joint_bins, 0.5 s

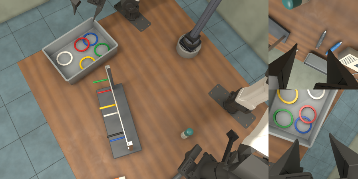R joints -30 -38 135 63 82 115, 273 -350 129, 37 -4 -93, 54 -81 25, 75. L joints -15 3 101 63 71 -11, 359 329 128, 29 -26 -92, 1 96 -27, 75. Camera 518 208 845, -24 -25 -94, -74 67 1

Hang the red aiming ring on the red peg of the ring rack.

139 137 127 122 131 110 255 128 128 128 128 128 128 255
